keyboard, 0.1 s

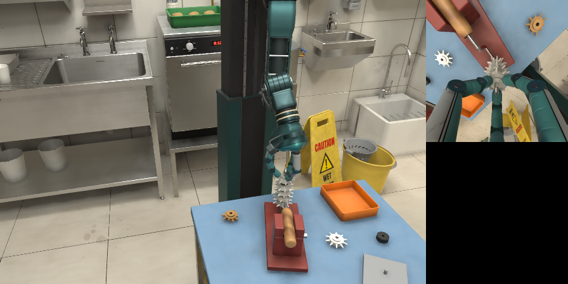R 190 581 819, 0 100 0, -36 0 93, 20, tips 0 -17 152, 17 10 153, -17 10 153. Base. Camera 1591, -1 50 86, 100 2 0

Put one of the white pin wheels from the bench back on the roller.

> f2 x15
